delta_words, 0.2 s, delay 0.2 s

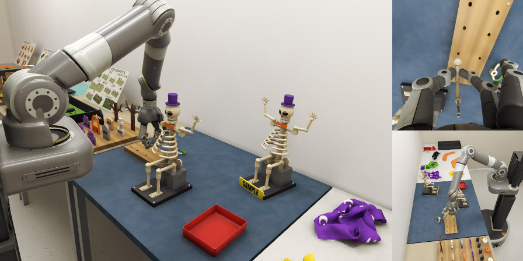R -179 540 1195, 0 100 1, 57 -1 82, 4, tips 0 -15 175, 30 101 174, 0 12 177, -30 102 174. Base. Camera 636, 2 37 93, 100 -5 0

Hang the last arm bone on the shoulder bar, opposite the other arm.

R right 12 up 42 near 5 tipnear 1 ccw 27 close 4t500512495i500498501m500482491r500497501 B500500500
